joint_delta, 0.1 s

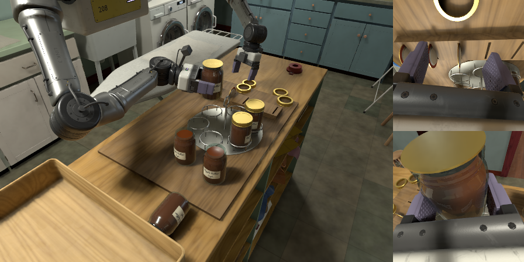R joints 45 26 -92 120 -36 -70 -95, 440 30 232, 90 42 -15, 42 -91 0, 71. L joints 50 69 -80 105 83 -64 108, 403 369 113, -8 -22 -97, 96 -27 -2, 82. Torso joints 601. Base. Camera 837 -653 658, -43 65 -62, 83 56 0

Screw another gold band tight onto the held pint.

R500501500500498500500488 L497503460495386519553500
